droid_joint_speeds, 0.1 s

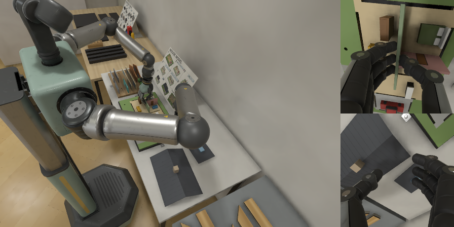R joints 107 51 -118 117 -72 3 113, 462 -262 160, 0 0 -100, 75 66 0, 49, tips 0 -34 145, 23 32 146, 0 33 147, -23 33 147. L joints 93 27 -120 94 -65 6 -31, 499 163 57, -11 2 -99, 98 -13 -11, 1, tips 0 10 145, 23 -8 147, 0 -8 147, -23 -8 147. Torso joints 805. Base. Camera 45 -717 995, 42 54 -73, 83 -55 7

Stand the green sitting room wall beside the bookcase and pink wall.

[0.00, 0.00, 0.00, 0.00, 0.00, 0.00, 0.00, 0.61, 0.000, 0.000, 0.000, 0.000, 0.000, 0.000, 0.000, 0.000, 0.000, 0.000, 0.000, 0.000, 0.00, 0.00, 0.00, 0.00, 0.00, 0.00, 0.00, 0.99, 0.000, 0.000, 0.000, 0.000, 0.000, 0.000, 0.000, 0.000, 0.000, 0.000, 0.000, 0.000, 0.000, 0.000, 0.000, 0.00]
